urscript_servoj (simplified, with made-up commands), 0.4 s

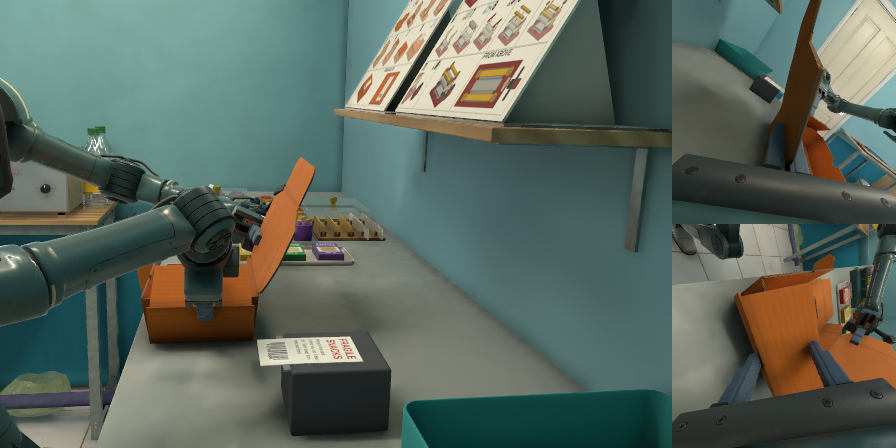R joints 49 53 -51 102 -73 67 -144, 455 -134 85, 1 76 -64, 2 64 76, 64. L joints 59 37 -69 62 -19 68 -77, 551 94 107, -1 -100 -1, -91 1 41, 2. Torso joints 323. Base. Camera 460 -1040 361, 19 96 -19, 98 -19 4
right: servoj([0.8628, 0.9202, -0.8850, 1.7791, -1.2694, 1.1767, -2.5186])
right: rq_move(106)
left: servoj([1.0276, 0.6389, -1.2015, 1.0833, -0.3373, 1.1901, -1.3353])
left: rq_move(249)
set_torso([0.323])
set_base([0.000, 0.000, 0.0000])

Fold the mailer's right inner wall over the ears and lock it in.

right: servoj([0.8771, 0.9057, -0.8973, 1.7796, -1.2903, 1.1803, -2.4939])
left: servoj([1.0218, 0.6380, -1.2100, 1.0876, -0.3452, 1.1829, -1.3315])
left: rq_move(255)
